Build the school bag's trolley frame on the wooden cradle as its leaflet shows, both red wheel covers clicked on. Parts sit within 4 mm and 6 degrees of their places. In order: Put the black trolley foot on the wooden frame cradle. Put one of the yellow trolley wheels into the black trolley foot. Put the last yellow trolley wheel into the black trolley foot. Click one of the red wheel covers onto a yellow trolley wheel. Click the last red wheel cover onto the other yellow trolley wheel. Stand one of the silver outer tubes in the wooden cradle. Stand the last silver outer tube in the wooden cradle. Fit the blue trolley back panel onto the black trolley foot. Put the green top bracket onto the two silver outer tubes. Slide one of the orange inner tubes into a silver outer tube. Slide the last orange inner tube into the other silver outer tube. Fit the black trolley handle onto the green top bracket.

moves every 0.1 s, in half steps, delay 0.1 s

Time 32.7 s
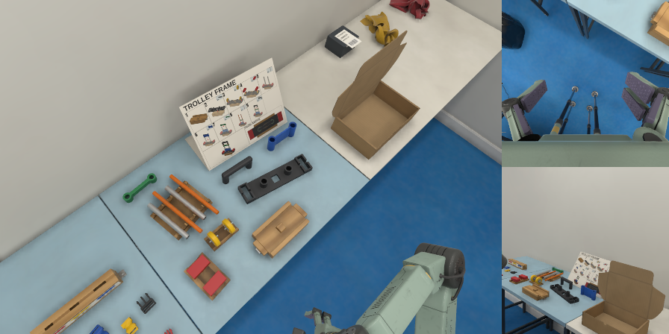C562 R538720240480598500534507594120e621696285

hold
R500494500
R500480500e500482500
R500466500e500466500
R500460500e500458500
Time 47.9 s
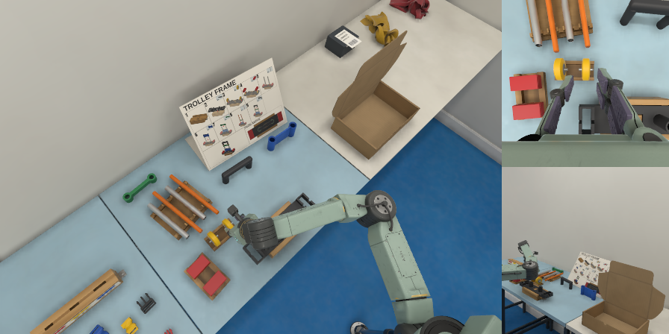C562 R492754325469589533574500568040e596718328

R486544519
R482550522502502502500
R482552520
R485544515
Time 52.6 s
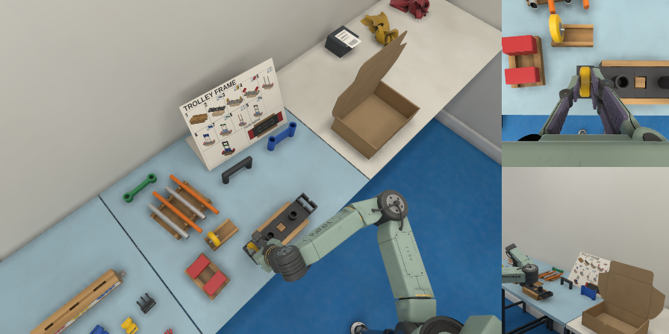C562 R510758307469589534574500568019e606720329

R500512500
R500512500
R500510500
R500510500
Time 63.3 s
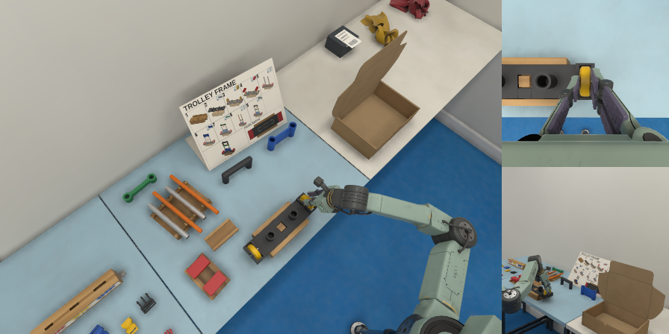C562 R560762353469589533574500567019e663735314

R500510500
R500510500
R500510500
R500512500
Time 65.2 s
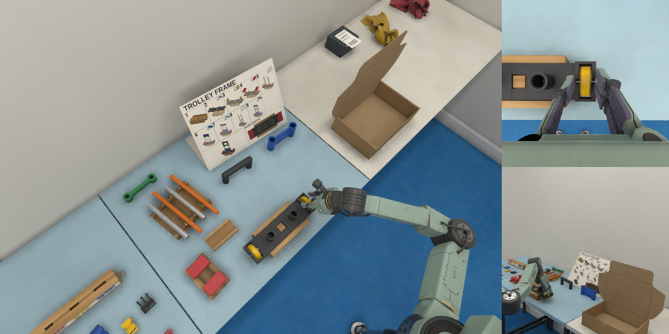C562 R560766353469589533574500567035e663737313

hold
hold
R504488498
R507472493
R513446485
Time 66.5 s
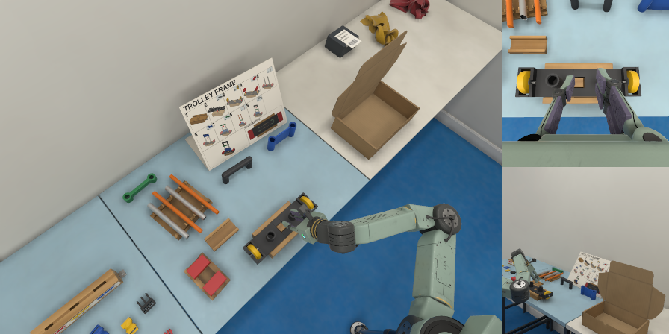C562 R535753327460580545574500567038e644727324

R395506430511496511540
R395508434509496509540
R393510436509496509540
R396512438509496509536
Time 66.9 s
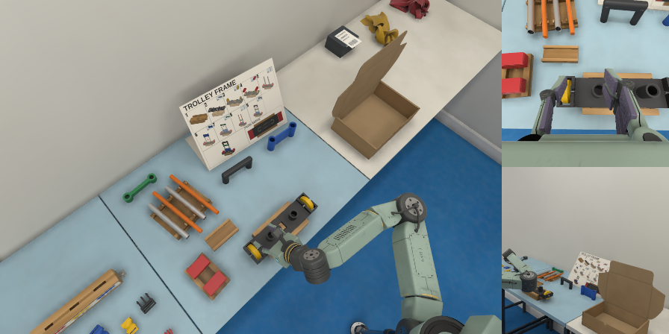C562 R512755312453573550573500569071e616725330

R396514438507496507500
R396518438507494507500
R397520438507492507500
R404524439505492506500
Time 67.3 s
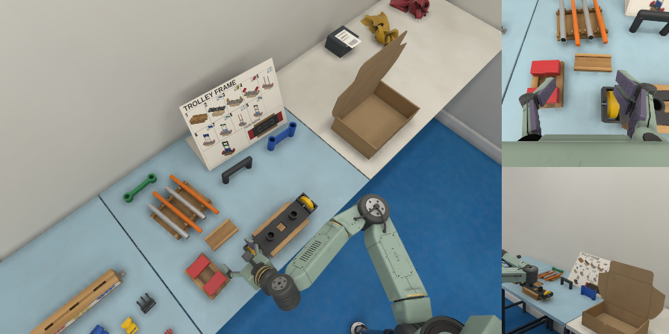C562 R489759298448568552570500571098e589725326

R412528442505494506500
R429526453503494506500
R448524463502496504500
R470516481
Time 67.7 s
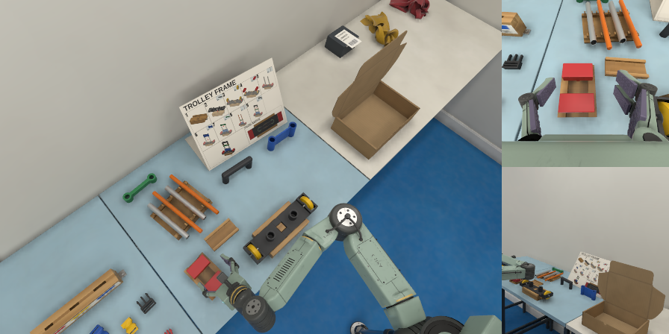C562 R473764288444565552568500574098e572728320

R485508489500498500500
R496502498
hold
hold
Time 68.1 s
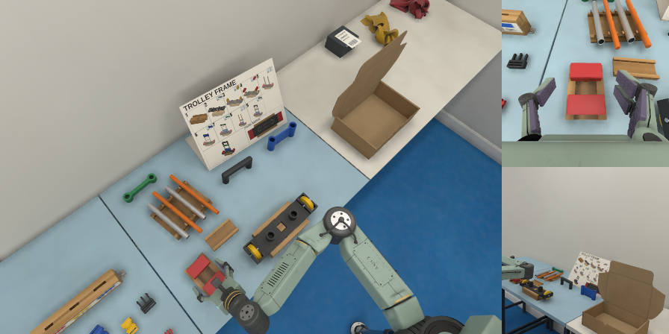C562 R471765286444565551567500574098e570728318

hold
R500500500
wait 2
R493510509
R484520518
R472532527500500502500
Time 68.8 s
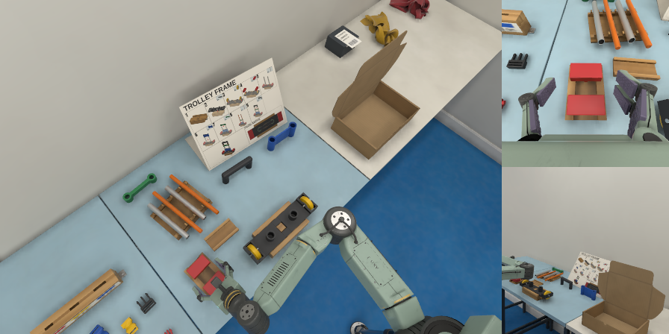C562 R470766288443565551567500574098e570729318

R467538531
R467538529
R472532525
R481520516
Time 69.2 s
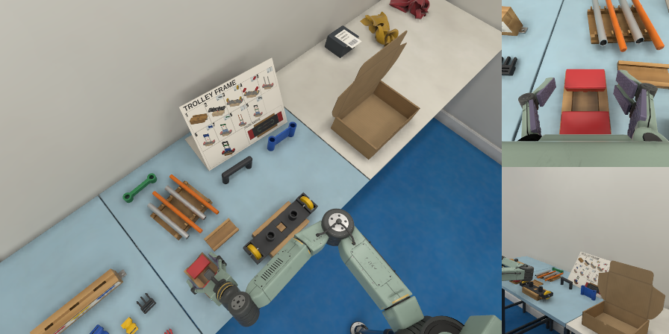C562 R463774294443564551567500574098e570733318

R491510509
R498504502
hold
hold
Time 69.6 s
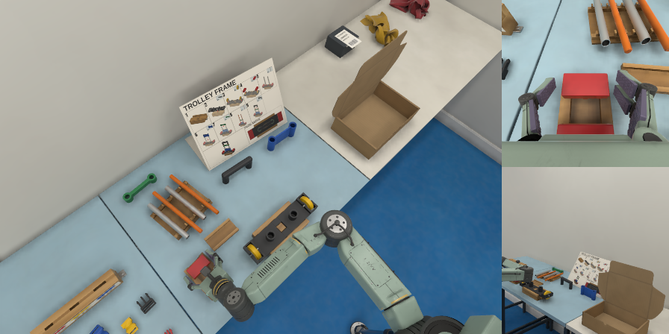C562 R462776296443564551567500574098e570734318

R500500500500500500465
hold
hold
hold
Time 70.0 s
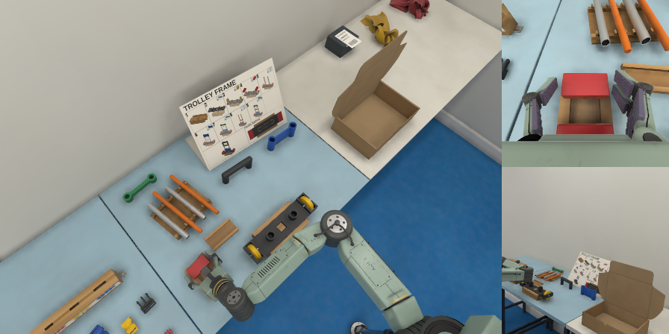C562 R462776296443564551567500574085e570734318

hold
hold
hold
hold
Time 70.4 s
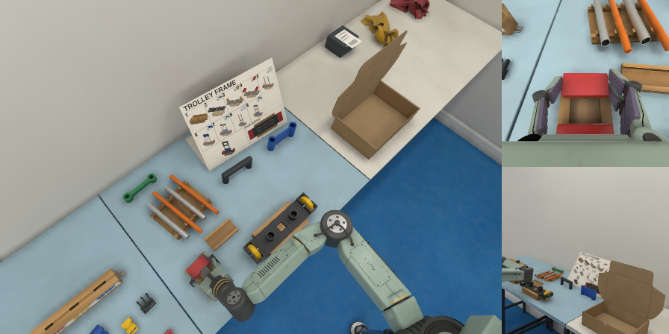C562 R462776296443564551567500574075e570734318

hold
hold
R502480500
R506456503500496500500
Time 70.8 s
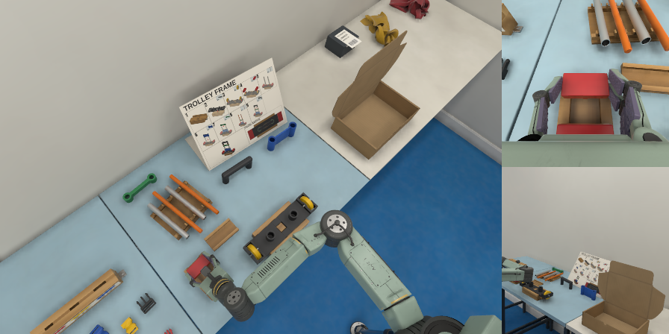C562 R462775296443564551567500574075e570733318

R521428510500476500500
R538414518500454500500
R556426523500438498500
R569450523500428498500
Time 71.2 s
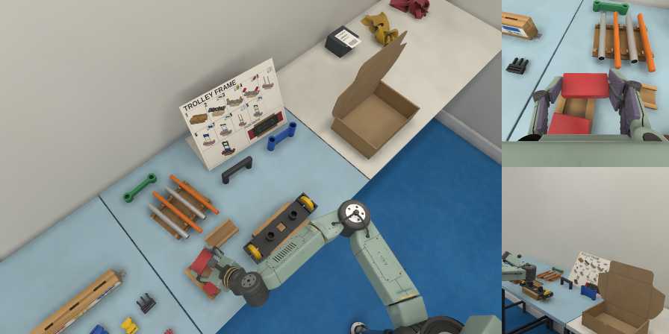C562 R470759299431565533543499590075e588725326

R577470525498424500500
R578484521498428500500
R574492519498434500500
R568498518498440500500e590492495
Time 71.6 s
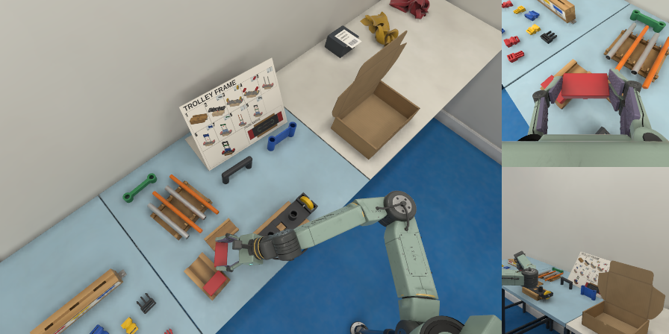C562 R486755303424565494491499600075e620723330

R568502518498442500500e565528492
R574504519500438500500
R578504517498436500500
R570500515498444502500
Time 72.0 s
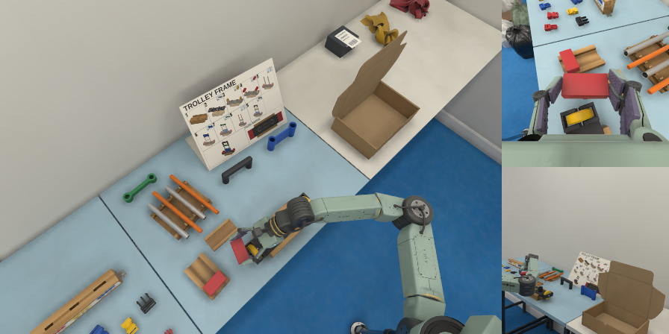C562 R502756307434565461449500586075e631732327

R551498511498458500500
R533498507500474500500
R514500503500488498500
R506500501
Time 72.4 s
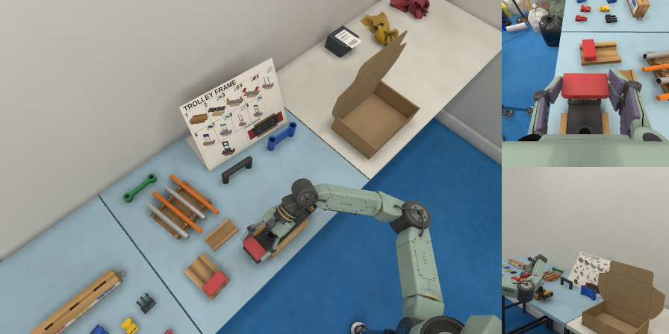C562 R510755309443564448433500574075e632736327

hold
hold
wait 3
R498504500
R498510500500500502500
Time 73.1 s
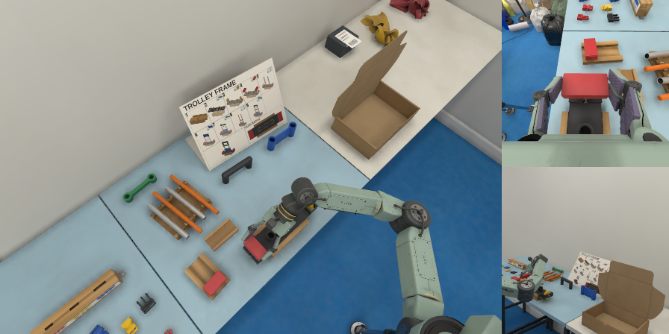C562 R510756309444565448432500574075e631736327

R498512500
R500510500
R500510500
R500510500
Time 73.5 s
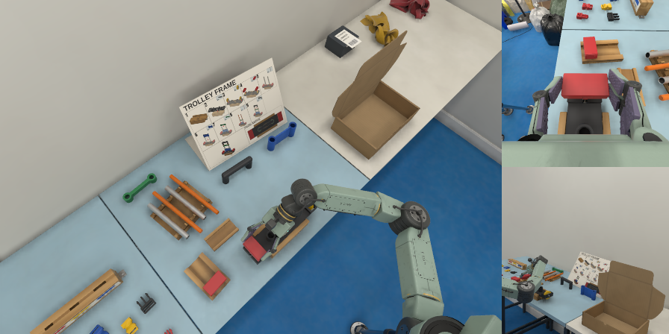C562 R510758309443564448432499574075e632738327

R500512500
R500512500
R500510500
R500510500
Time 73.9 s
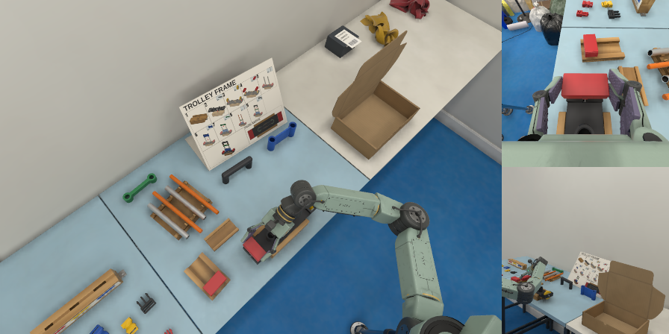C562 R510760309443564448432500574075e632739326

R500510500
R500510500
R500510500
R500510500
